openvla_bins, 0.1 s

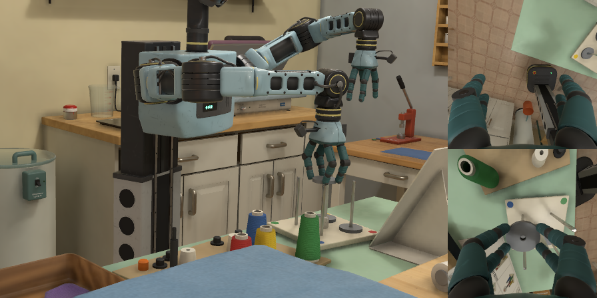R 239 63 1615, -3 98 18, -50 -17 85, 40, tips 19 -27 131, 19 29 131, -19 30 131, -19 -28 131. L 411 -159 2016, -3 98 19, -49 15 -86, 112, tips 19 66 131, 19 -66 131, -19 -66 131, -19 66 131. Base. Camera 524, 3 -98 -19

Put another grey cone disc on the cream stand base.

128 131 128 128 128 128 57 128 128 128 128 128 128 128 128 128 128 128 128 128 128 128 128 128 128 255 128 128 128 128 128 128 128 128 128 128 128 128 128 128 128
